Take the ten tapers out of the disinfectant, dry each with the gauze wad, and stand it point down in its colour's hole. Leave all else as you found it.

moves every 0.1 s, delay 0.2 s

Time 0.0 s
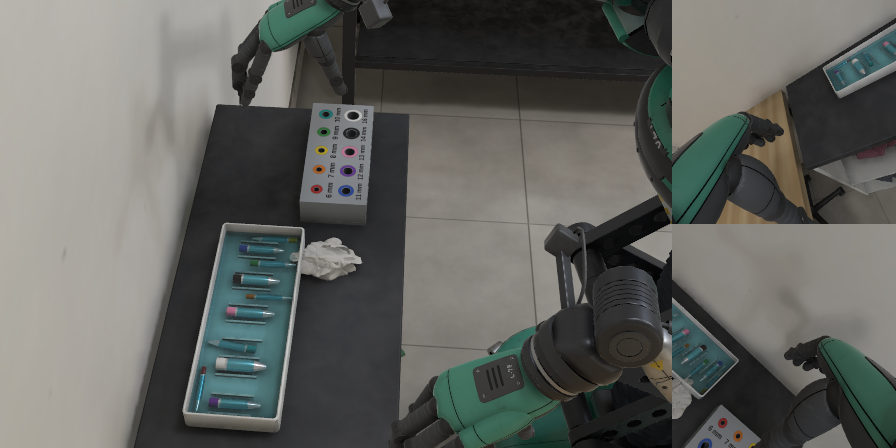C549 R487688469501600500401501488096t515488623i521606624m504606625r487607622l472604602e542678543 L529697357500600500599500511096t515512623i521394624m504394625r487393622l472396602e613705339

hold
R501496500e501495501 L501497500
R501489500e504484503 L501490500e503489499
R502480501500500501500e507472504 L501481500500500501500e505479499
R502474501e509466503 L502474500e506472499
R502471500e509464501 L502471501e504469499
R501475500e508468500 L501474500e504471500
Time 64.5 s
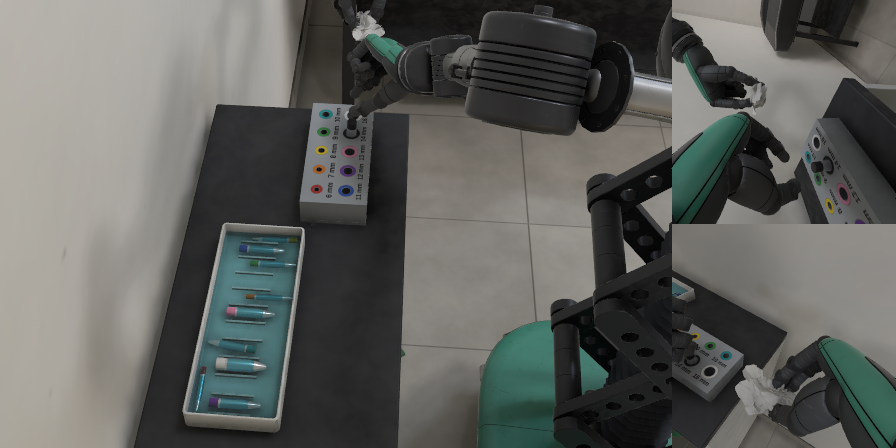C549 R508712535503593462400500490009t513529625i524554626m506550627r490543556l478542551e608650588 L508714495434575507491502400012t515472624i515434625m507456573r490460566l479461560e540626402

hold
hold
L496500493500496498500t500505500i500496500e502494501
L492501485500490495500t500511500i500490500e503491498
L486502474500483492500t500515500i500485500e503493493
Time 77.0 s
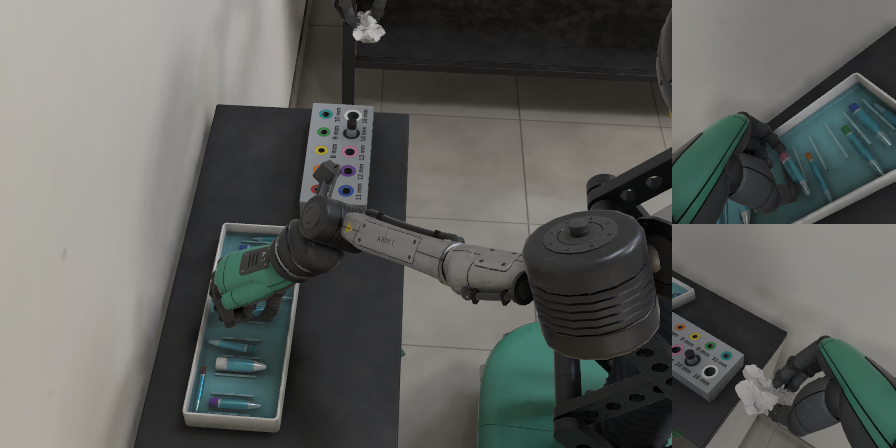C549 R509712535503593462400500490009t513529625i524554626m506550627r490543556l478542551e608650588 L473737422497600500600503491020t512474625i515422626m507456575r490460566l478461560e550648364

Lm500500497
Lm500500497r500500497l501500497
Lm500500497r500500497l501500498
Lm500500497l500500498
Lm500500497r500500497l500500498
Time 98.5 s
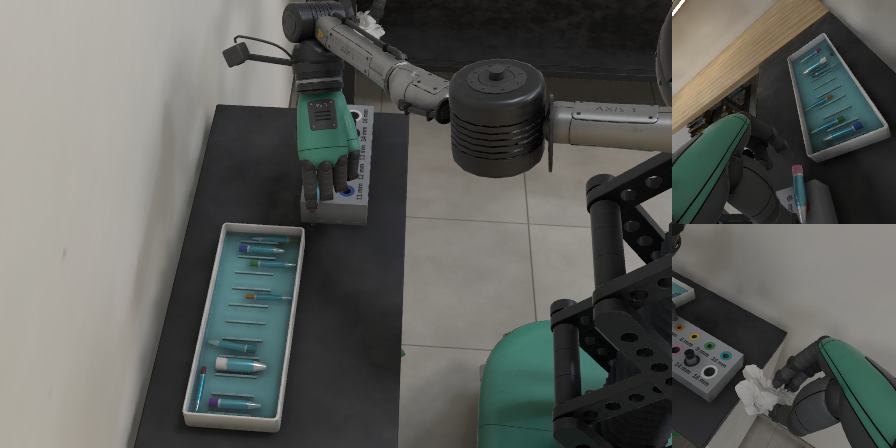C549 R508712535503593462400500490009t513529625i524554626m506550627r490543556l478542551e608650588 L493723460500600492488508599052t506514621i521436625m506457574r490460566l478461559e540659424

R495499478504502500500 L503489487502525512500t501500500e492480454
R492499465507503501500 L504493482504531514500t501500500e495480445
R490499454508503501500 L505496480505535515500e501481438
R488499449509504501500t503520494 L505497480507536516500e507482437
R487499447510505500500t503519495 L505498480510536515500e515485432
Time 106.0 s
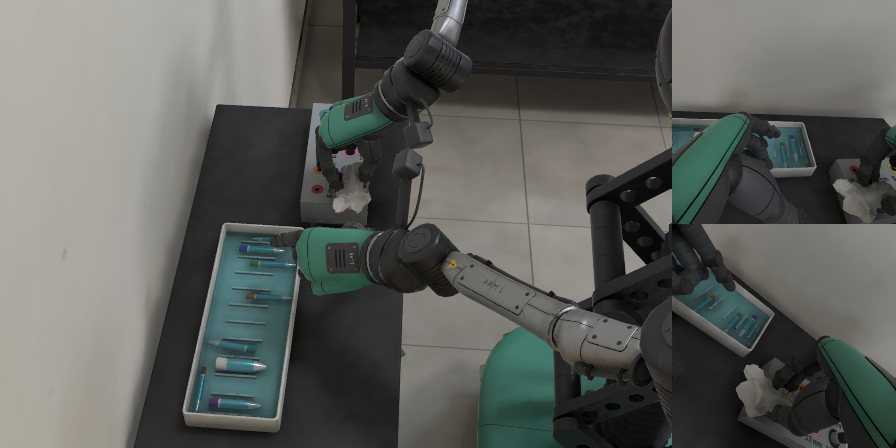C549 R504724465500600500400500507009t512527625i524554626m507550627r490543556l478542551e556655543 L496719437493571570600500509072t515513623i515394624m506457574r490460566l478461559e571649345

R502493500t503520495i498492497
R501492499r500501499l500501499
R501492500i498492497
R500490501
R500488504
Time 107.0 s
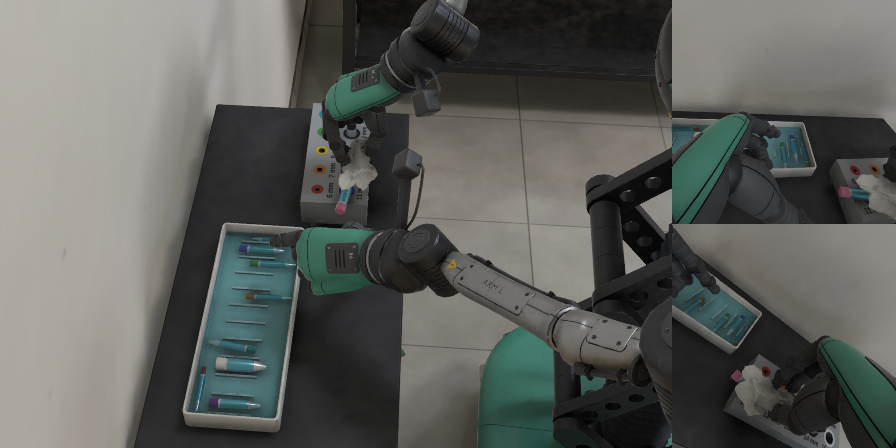C549 R505716471500600500400500507009t513528625i524554626m504550627r490543556l478542551e558652548 L496719437493571570600500509072t515513623i515394624m506457574r490460566l478461559e571649345

hold
hold
hold
hold
R501499512498499501500 L502500509500504500500t500492502i500502501
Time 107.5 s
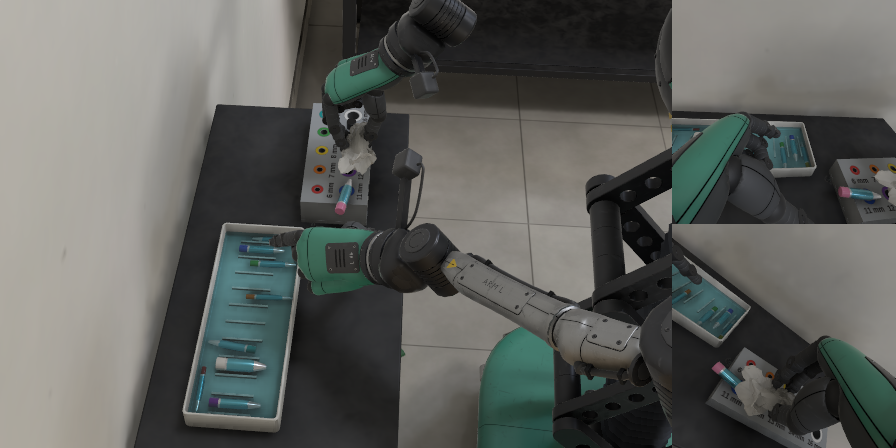C549 R505716476500600499400500507009t513528625i524554626m504550627r490543556l478542551e561651554 L496719437493571570600500509072t515513623i515394624m506457574r490460566l478461559e571649345

R502498526496498501500 L504501519500508500500t500487502i500508502
R502497543493497500500t503521494i498491496m501489494 L506503532500512500500t500484501i500511501
R503496553491496500500t503519495i498492497m501490495 L508506539500515500500t500489500i500512501
R504495559489495500500t503521494i498491497m500489494 L508507537500515500500t500491500i500511500
R504496559489495500500t504524492i497490496m497488493 L507508530500512500500t500489500i500512500
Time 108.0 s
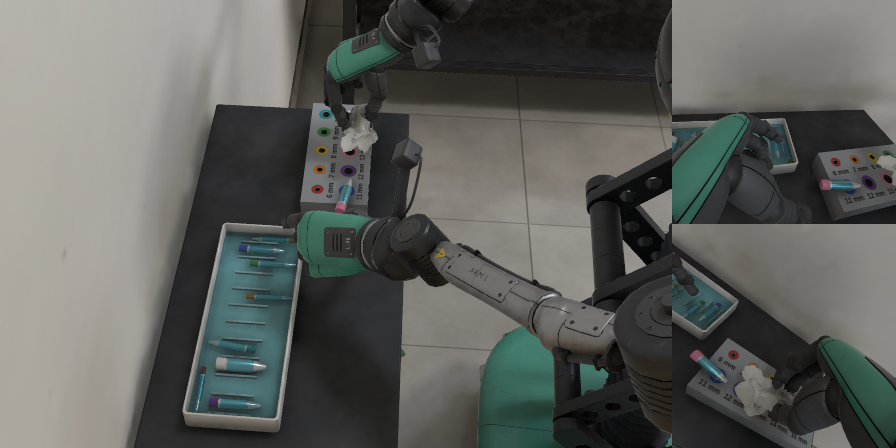C549 R506715488500600493400500504008t513528625i524554626m507550627r490543556l478542551e568650563 L499720446502571571600500497052t515498625i515405626m506457574r490460566l478461559e566648348

R504496558490495500500t504526491i497489495m497487492 L505507520500508500500t500487500i500511500
R504496557490495500500t505529490i497488495m497485492 L503505513500506500500t500489500i500511500
R504495558490495500500t504525492i498489496m501487493 L501502506t500491500i500512500
R503496557490496500500t504528490i497488495m500486492 L501500502t500496500i499508500
R502497547492496499500t504525492i497490496m499486492 Lt500497499i500505499m500500499
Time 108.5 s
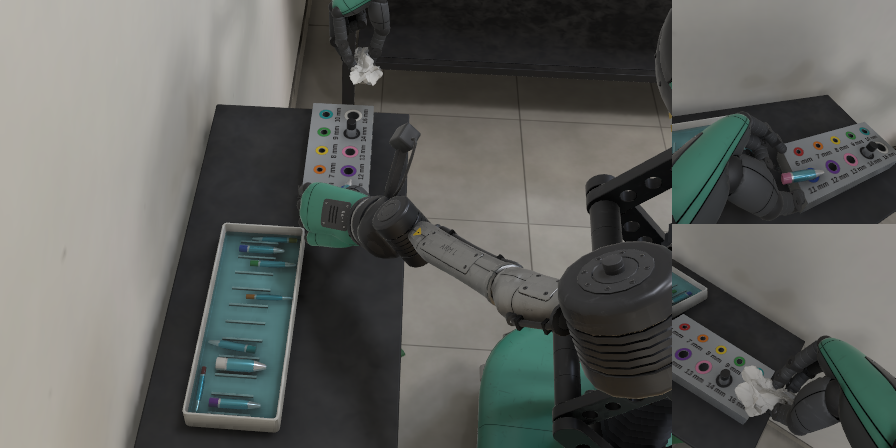C549 R508713517501596474400500495007t513530625i524553626m506550627r490543556l478542551e594650583 L502724458515571569598500479027t515482625i515422626m506457574r490460566l478461559e557649356

R502498534494497499500t505522493i497491496m498487493 Lt500500499i500503500m501500500
R501498517t505519494i498493497m499489494 Li500502500
R501500506499499500500t505518495 Lt501494499i501507499m500500499r500500499
Lt500499501i500502500m500500501r500499500
R500500499 Lt500500501i500502500m500500501
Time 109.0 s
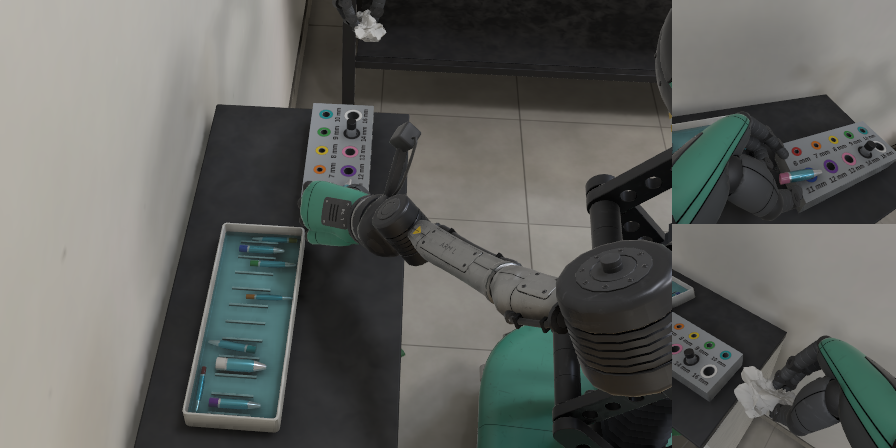C549 R508711535504593463401500490008t512529625i524553625m509550627r490543556l478542551e608650588 L502724458515571569598500479020t515479624i515430626m507457574r490460566l478461559e557649356

L500500500t500501501i499498501r500500501
L500502500t500498500i499499500
L499505499t500498500
L500508499
L500508499
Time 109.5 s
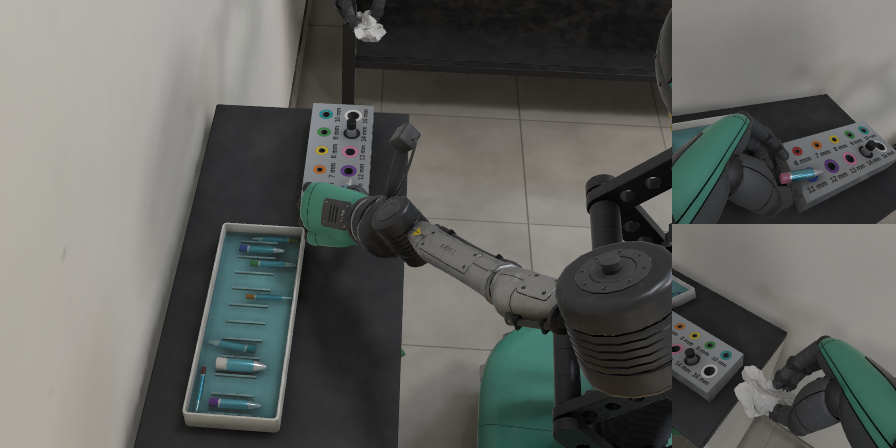C549 R508711535504593463401500489008t512528625i524553625m509550627r490543556l478542551e608650588 L502725458515571569598500479017t515476625i515431626m507457574r490460566l478461559e557649356

L500507499
L500505499
L500504500
L500503500
hold
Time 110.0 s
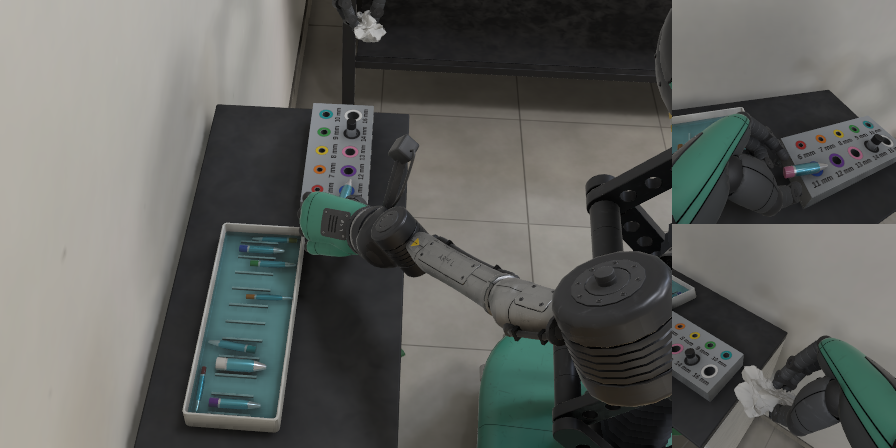C549 R508711535504593463401500489008t512528625i524553625m509550627r490543556l478542551e608650588 L502728458515571569598500479016t515475625i515431625m507457575r490460566l478461559e557653357

hold
hold
Lt500494500i500505500
hold
Lt500494500i501505500
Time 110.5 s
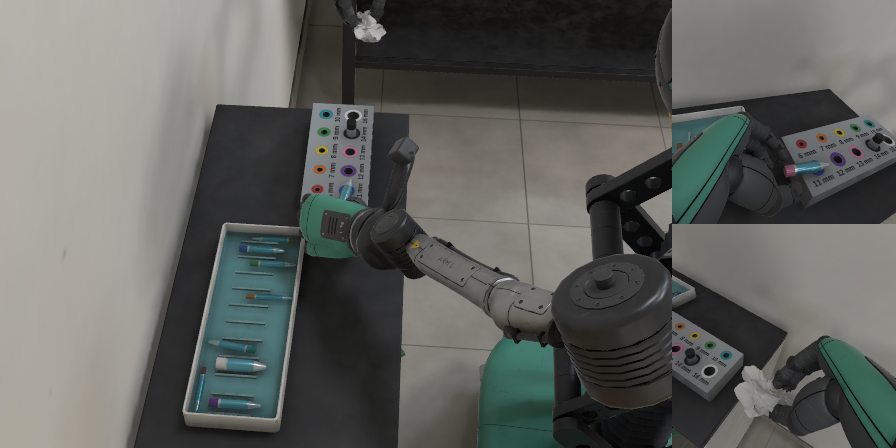C549 R508711535504593463401500489008t512528625i524553625m509550627r490543556l478542551e608650588 L502729458515571569598500479016t515475625i515431625m507457575r490460566l478461559e557653357

Lt500495500i501505500
Lt500495500i501505500
Lt500495500i500505500
Lt500495500i500505500
Lt500497499i500503499
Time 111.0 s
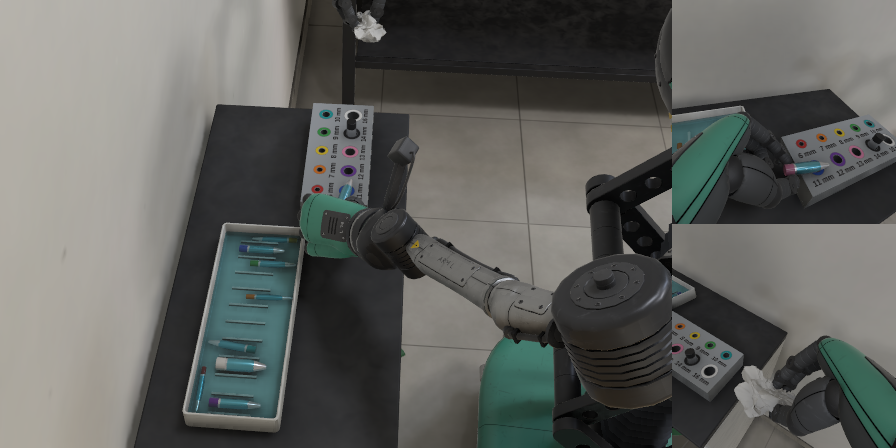C549 R508711535504593463401500489008t512528625i524553625m509550627r490543556l478542551e608650588 L502729458515571569598500479003t515466625i516440626m507457575r490460566l478461559e557653357

Lt501491496i502509496m500500498r500500498l501499499
Lt501484494i502515494m500500497r500500497l501500497
Lt502483494i503516494m500500497l501500497
Lm500500497r500500497l501500497
Lm500500497r500500497
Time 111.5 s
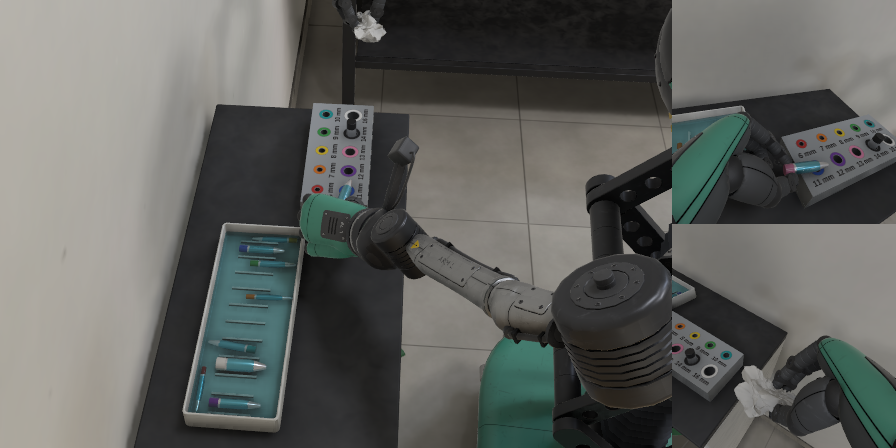C549 R508711535504593463401500489008t512528625i524553625m509550627r490543556l478542551e608650588 L502729458515571569598500479000t515464624i516442625m507457572r490460564l479461557e557653357

Lm500500497r500500497l500500498
Lm500500497r500500497l500500498
hold
Lm500500497r500499497l500499498
hold
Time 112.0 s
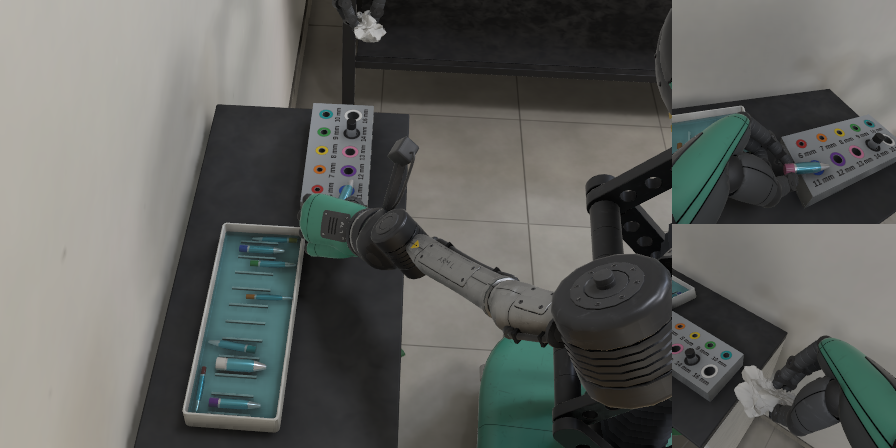C549 R508711535504593463401500489008t512528625i524553625m509550627r490543556l478542551e608650588 L502729458515571569598500479000t515464624i517442625m507457568r491460560l479461554e557653357

Lm500500497
L500499500m500499498r499499499l500499499
L500498500
L500497500
L500496500m500499499r500499499l500499499
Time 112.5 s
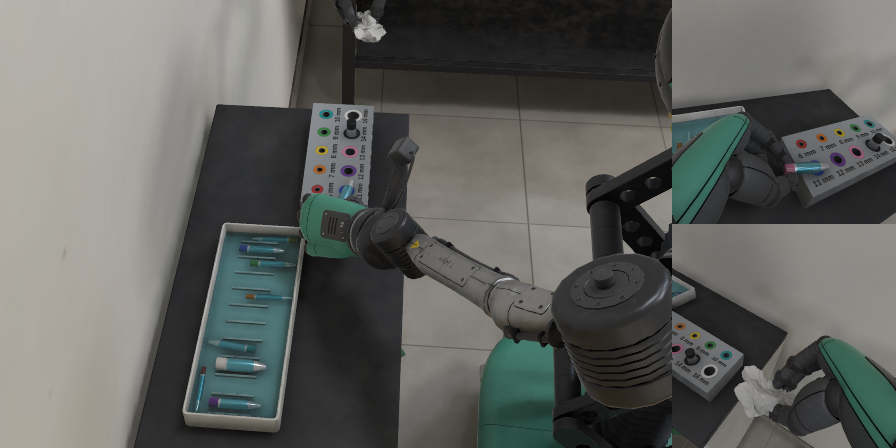C549 R508711535504593463401500489008t512528625i524553625m509550627r490543556l478542551e608650588 L502729458515571569598500479000t515464624i517442625m507456564r490459557l479459552e557653357

L499496500500499500500
L496497501500497500500
L493498501500494500500
L491499502500492500500e498504503
L490500502500492500500e497504504
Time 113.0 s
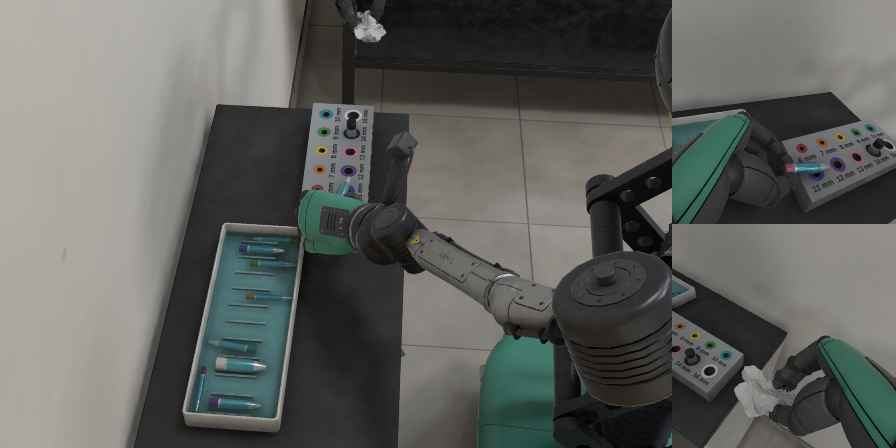C549 R508711535504593463401500489008t512528625i524553625m509550627r490543556l478542551e608650588 L500727458513571570598500482001t515464624i517442625m507455563r490458556l478458551e557653357

L490500502500492499500e497505504
L491501502500491499500e498507503
L492500502500492500500
L494501502500494500500
L496502500
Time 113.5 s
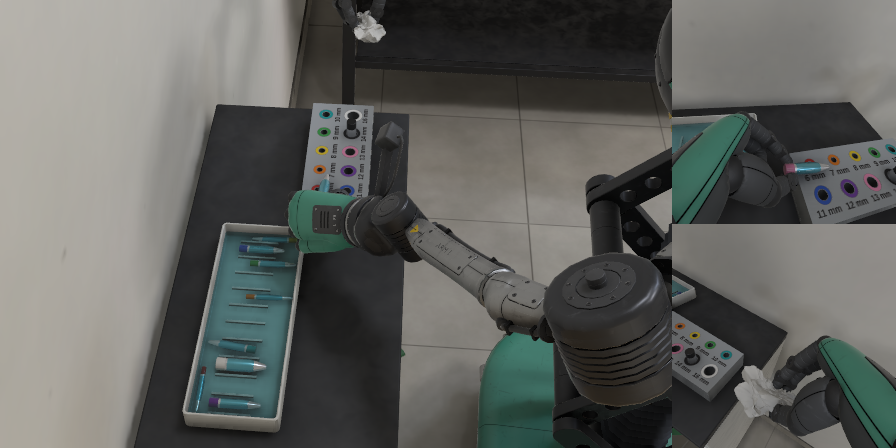C549 R508712535504593463401500489008t512528625i524553625m509550627r490543556l478542551e608650588 L495728459503571571600499497001t515464624i517442625m507455563r490458556l478458551e556655358

L498502500t503484494r500499499
L500501500
hold
hold
L500500500
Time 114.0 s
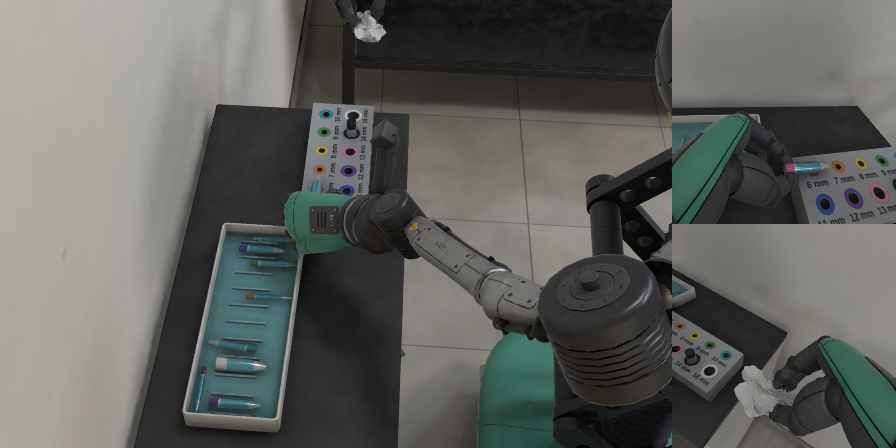C549 R508711535504593463401500489008t512528625i524553625m509550627r490543556l478542551e608650588 L493728459501571571600499501001t516464624i517442625m507455563r490457556l478458551e555657359

hold
hold
R498499493501501500500 Lt501492497i500508497
R496500484503502500500 Lt499500500i500501500
R493500470505502501500e481497495 L500499500t500501500i500499500
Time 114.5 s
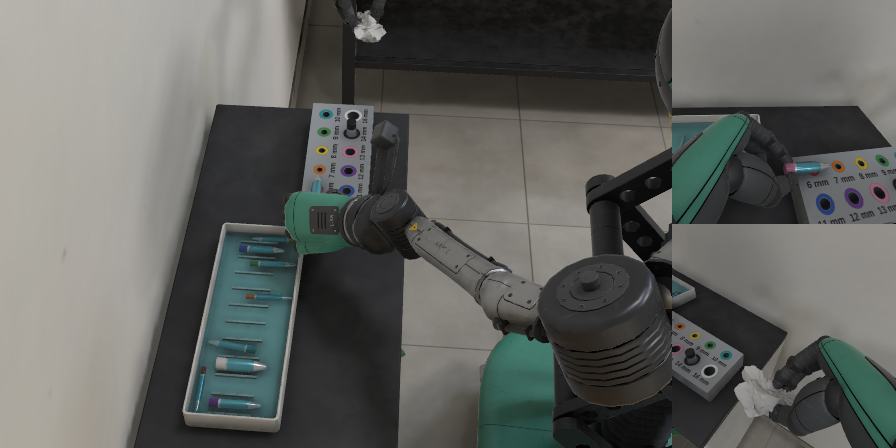C549 R508711535504593463401500489008t512528625i524553625m509550627r490543556l478542551e608650588 L493729459500571571600499501001t516464624i517441625m507455563r490457556l478458551e555657359

R491500459507503501500e471496491 L500497500t500501500i500498500
R489500451509504501500e462497486 L500493499t500501500i500498500
R488501447509505500500e455498480 L500489499t500502500i500497500
R487500446509505500500t504521494 L500482499t500506500i499495500m500502503r500501504l500501503
R486500447510505500500t504519495 L501478497500499500500t500506500m500501506
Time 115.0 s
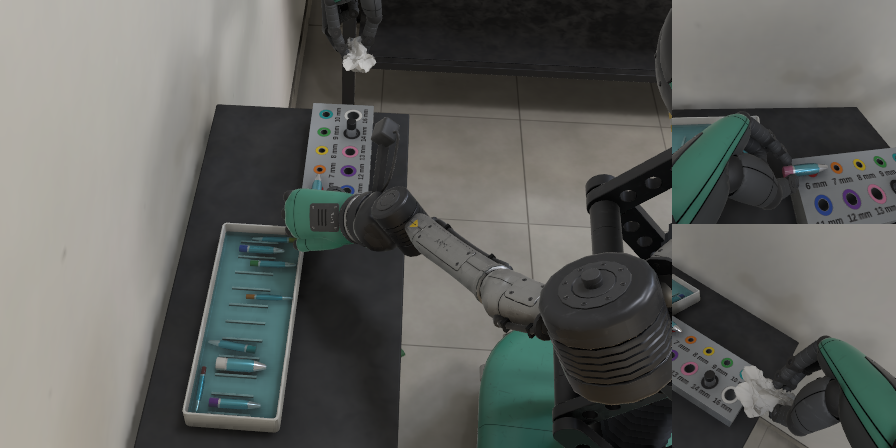C549 R504712517501597474400500495008t512528625i524553625m509550627r490543556l478542551e596649584 L493727459500571571600499501004t515466624i517439625m507455563r490457556l478458551e555656359

R487502447510505500500 L504478486500498500500t500505500i499497500r500502507l501502506
R488504447509505500500 L507483472500497500500m500502505r500501504l500501503
R489506450509504500500 L509491460500496501500m500502504r500500504l500500503
R489506454508504500500m497490495 L511499455500495501500m500501503r500500502l500500502
R492505465506503500500 L509505461500496500500r500500502e528500479
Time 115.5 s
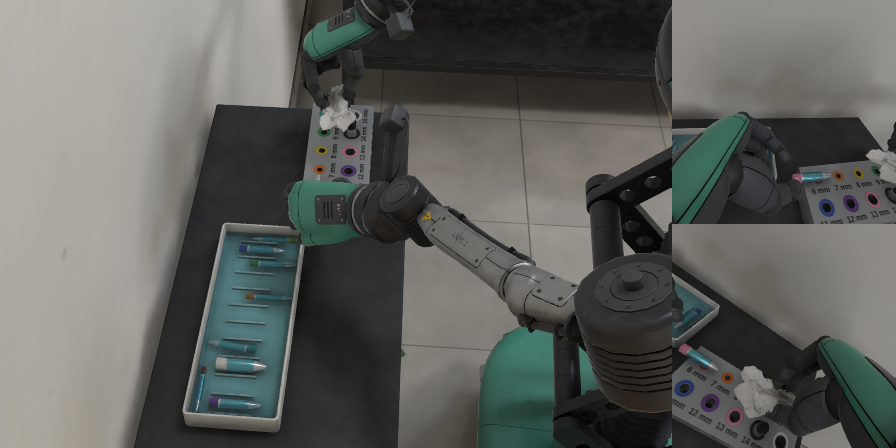C549 R497714490500600491400501503009t512528625i524553625m509550627r490543556l478542551e571649567 L495717452498571571600499504012t515473624i516434625m507457570r490459562l478460556e560650353

R495503477504502500500 L507508472500497500500m499499502r500500502e519499487
R497502490 L504505487r500500502l500500501e510501494
R499500498501500500500 L502502496r500501501
Lm500499501
Ll501501501
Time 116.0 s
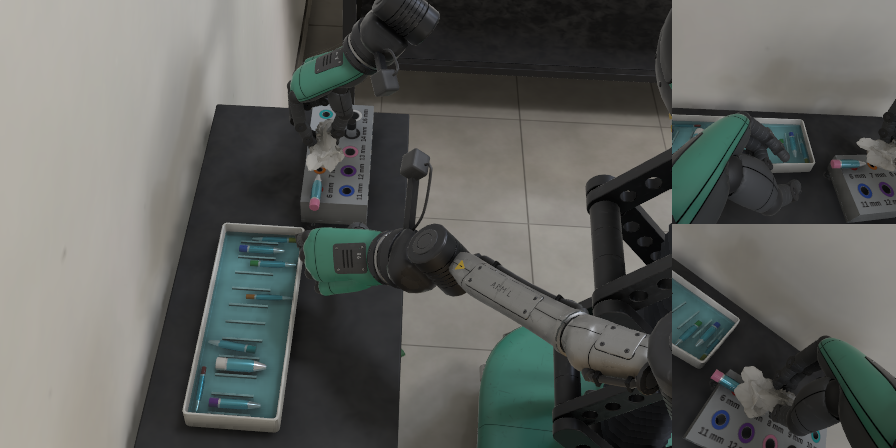C549 R494715477500600499400500507009t512528625i524553625m509551627r490543556l478542551e559650550 L498719437493571571600500510013t515473624i516433626m506457573r490459566l478460558e572650344

R500500497 Lt500502500i499498500
R498500485500500501500
R496502473
R496506470
R497511476
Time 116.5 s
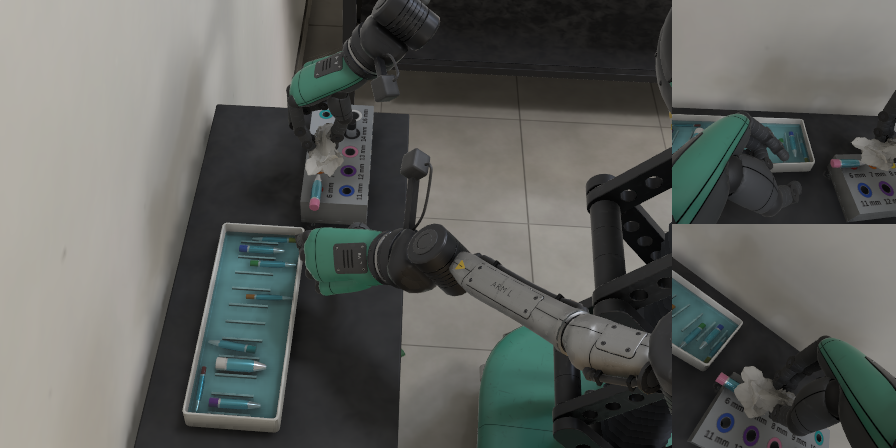C549 R494716473500600500400500507009t512528625i524553625m509551627r490543556l478542551e558650548 L499719437493571570600500510016t515475624i515432626m506457574r490460566l479461559e572650344

R499513486
R500512493
R500510498
R500508500
R501507502
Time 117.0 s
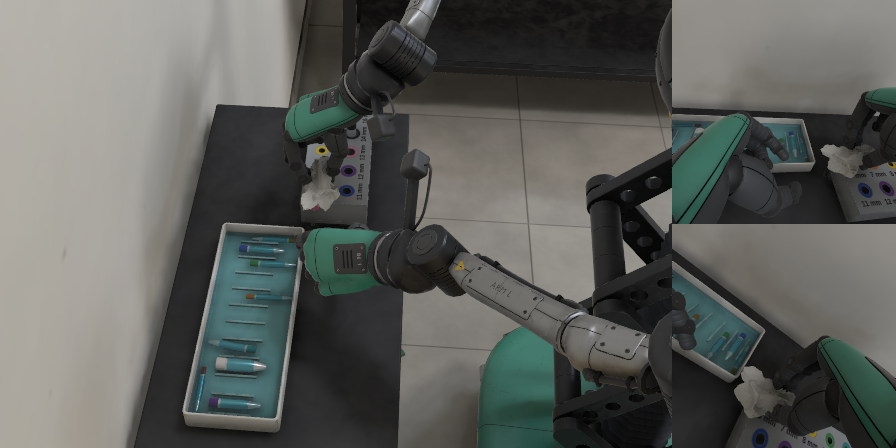C549 R493721465500600500400500507009t512528625i524553625m509551627r490543556l478542551e555653539 L498720437493571570600500510016t515475624i515432626m506456574r490460566l479461559e572650344

R502506502
R505504502
R507502501
R508501500t504522494i498492497m497488494
R509501500t504525492i498490496m496487493
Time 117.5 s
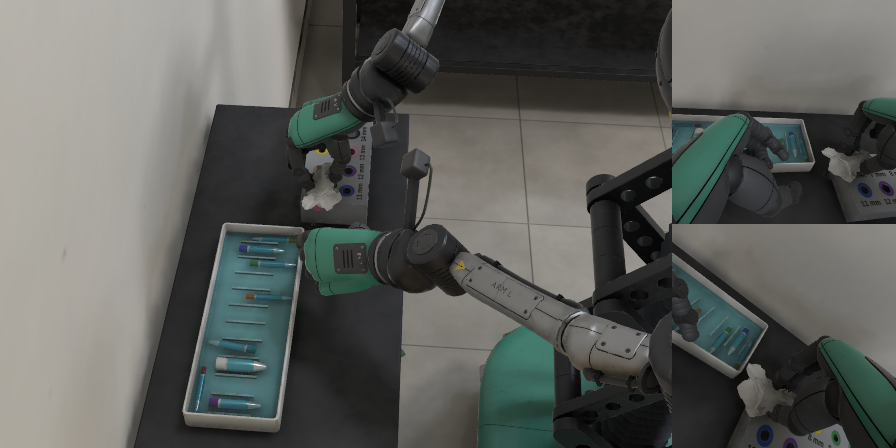C549 R494724465499600500400499507009t512528625i524553625m508551627r490543556l478542551e555655539 L499719437493571570600500510016t515475624i515432626m506456574r490460566l479461559e572650344

R508500500t505528491i497489496m496486492
R508500500t505529490
R505498500t506530489i497489495m496485491
R503495500t507530489i497488495m497484491
R501493500t507529490m498484491
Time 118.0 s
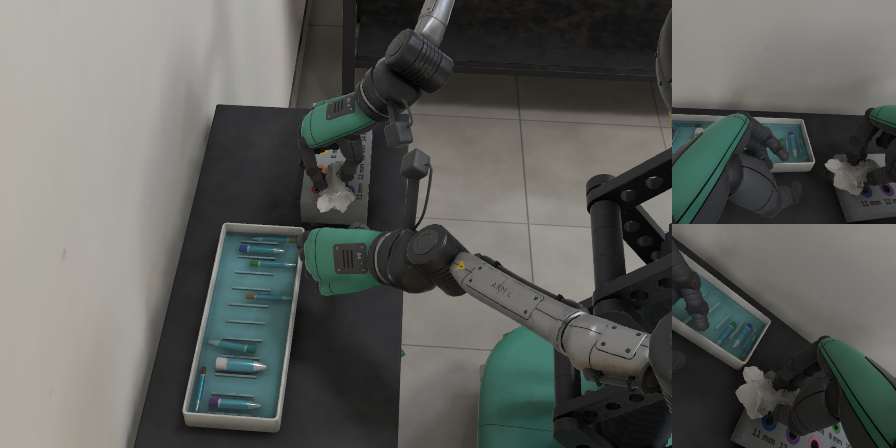C549 R498724465499600500400499507007t511530625i523553626m507550627r490543556l478542551e555655540 L499719437493571570600500510016t515475624i515432626m506456574r490460566l479461559e572650344

R500492500t506521494i498492497m498488493
R500491502t505518495i499494497m498490494
R500490504i499493497m500489494 L500500502
R501488511499499500500 L499500509500502500500
R503486520498499500500 L498501519500505500500
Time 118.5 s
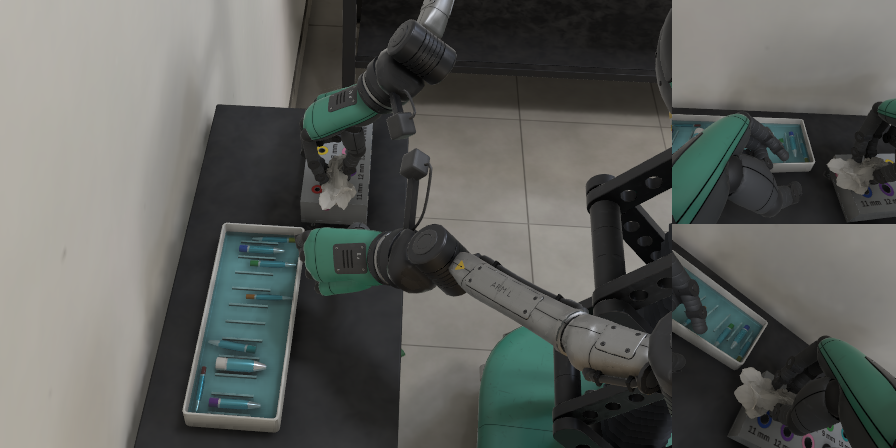C549 R498720465499600500400500507008t512529625i524554626m505551627r490543556l478542551e556653541 L498720437493571570600500510016t515475624i515432626m506456574r490460566l479461559e572650344

R505486532496498500500 L498503532500508500500
R506489542494497500500 L498505541500509500500
R507491549492496500500t504521494 L498507539500509500500
R508492551492496500500 L498507532500507500500
R509493551492496500500t504519495 L499506522500505501500e483502517
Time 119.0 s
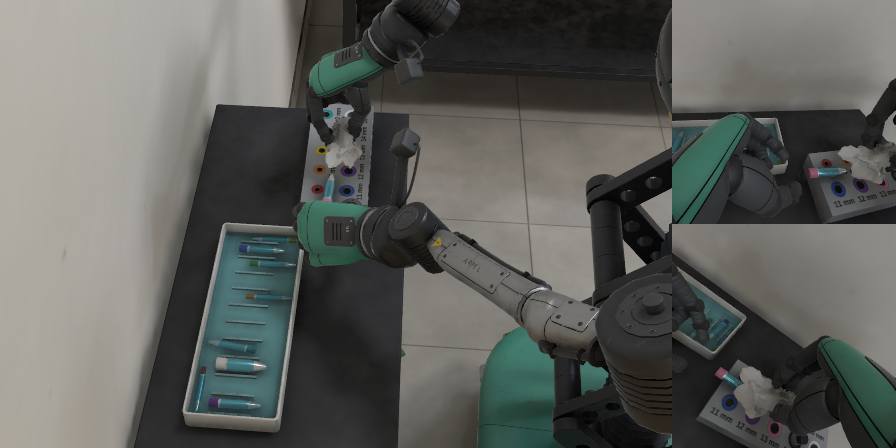C549 R500714480499600493400500504008t512529625i525554626m508551627r490543556l478542551e562650555 L498721451501571571600500498016t515475624i515432626m506456574r490460566l479461559e564651350

R509494550492496500500t505520494 L500504514500503501500e489501511
R508496551492497500500t505519495e544496534 L500502506e495501506
R507498551492497500500 Le499501501
R507500551492496499500 L500500499500500500500
R508502551492496499500
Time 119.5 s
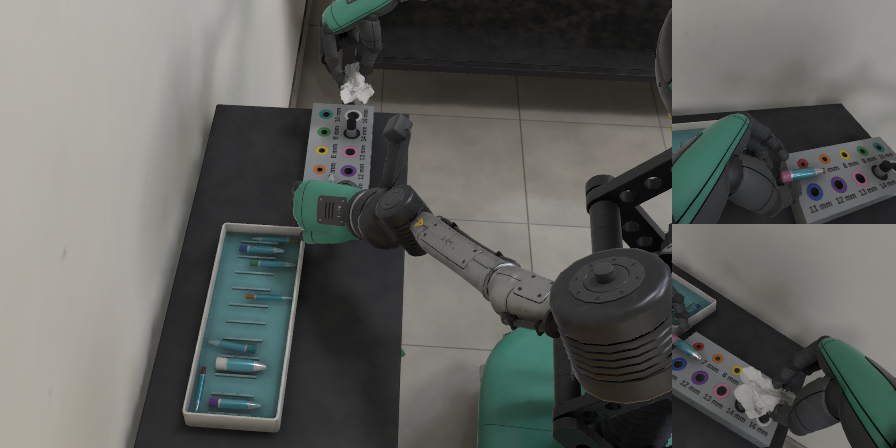C549 R504711506500598479400499497008t512529625i525553626m508551627r490543556l478542551e584649578 L498724459506571571600500491016t515475624i515432626m506456574r490460566l479461559e556652357

R508502551492496499500 L500499500
R508502548493497499500
R505501538494497500500
R503500525496498500500t504521494
R502500512t504519494
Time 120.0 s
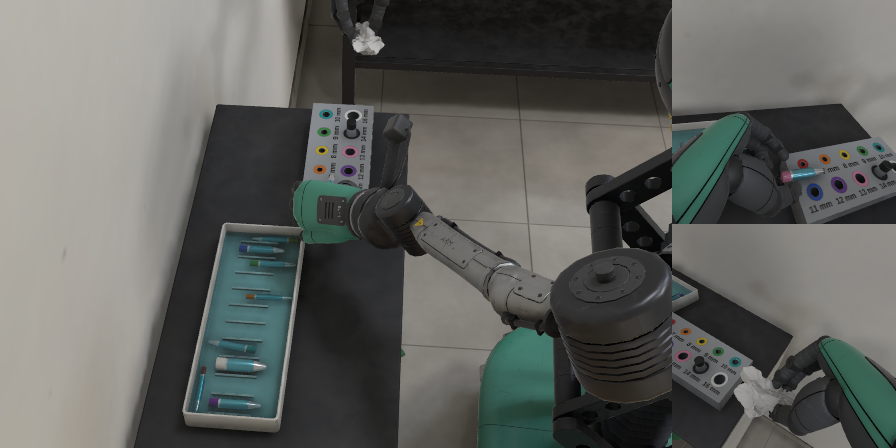C549 R508712530503594465400500491009t512529625i525553626m508551627r490543556l478542551e604649587 L498724459506571571600500491016t515475624i515432626m506456574r490460566l479461559e556652357

hold
Rt504519495
hold
hold
R500500500
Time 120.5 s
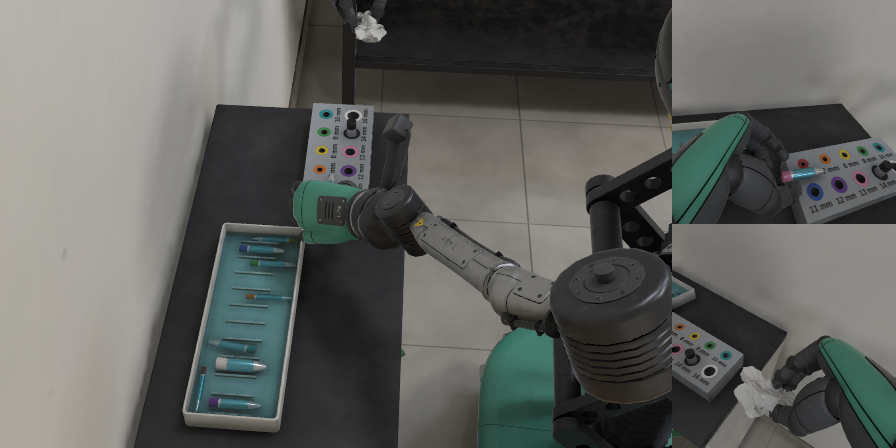C549 R509712535503593463401499490009t512528625i525553626m508551627r490543556l478542551e608650588 L498724459506571571600500491016t515475624i515432626m506456574r490460566l479461559e556652357

R499500496 L500497494500499500500
R498500489502501500500 L501493484500497500500
R497500477504502500500 L502490470500493500500
R495500464507503500500 L503489457500490500500
R494500454509503501500e467494489 L503491454500490500500
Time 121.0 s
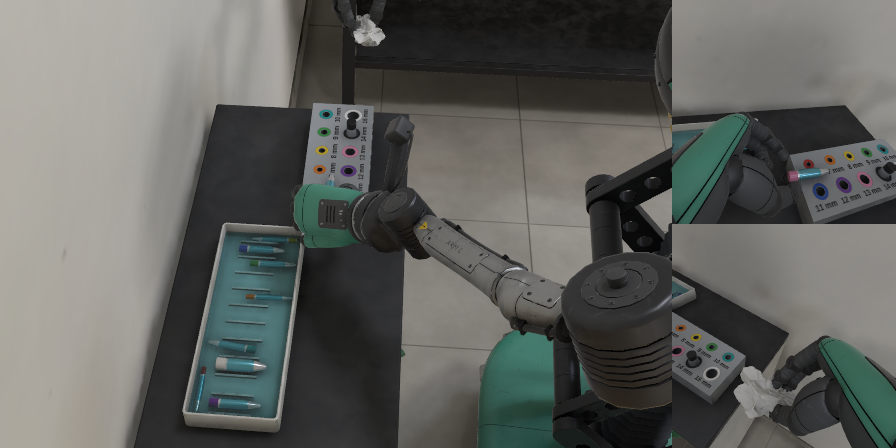C549 R508712533503593464400500490009t512528625i525553626m508551627r490543556l478542551e607650588 L498723457505571571600500493016t515475624i515432626m506456574r490460566l479461559e558651355

R492500448509504501500e461496485 L502496461500491500500
R491500447509505501500e455497479 L501499475500494500500
R491501446509505500500e452501473
R490501447510505500500e451499468
R491502447510505500500
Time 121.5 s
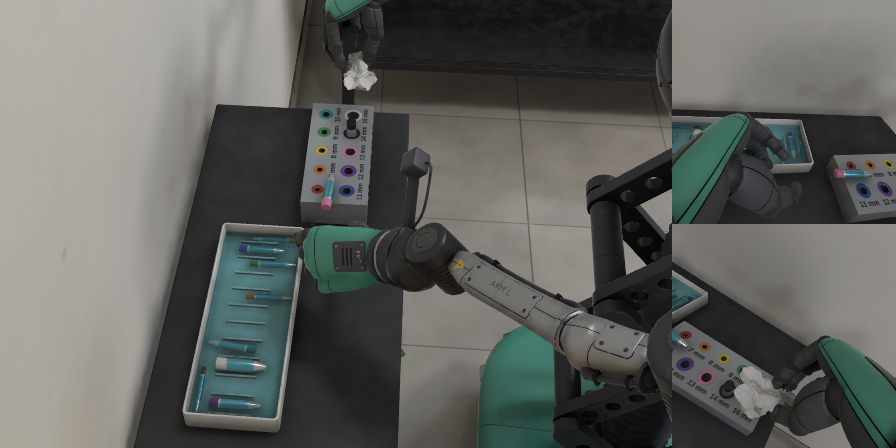C549 R505713508500598479400500497009t512528625i525553626m508551627r490543556l478542551e590648581 L498719437493571570600500509016t515475624i515432626m506456574r490460566l479461559e572650344

R492506448510504500500
R492506451509504500500 L500499499
R494506459507503500500
R496505471505502500500
R498503484503501500500
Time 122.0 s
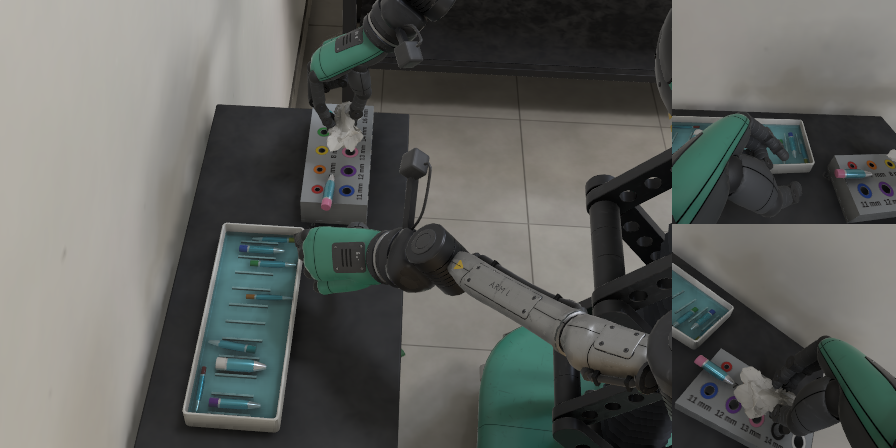C549 R500715483500600496400500505009t512528625i525553626m508551627r490543556l478542551e566649561 L498719437493571570600500509016t515475624i515432626m506456574r490460566l479461559e572650344

R499501494
hold
hold
hold
R497500486
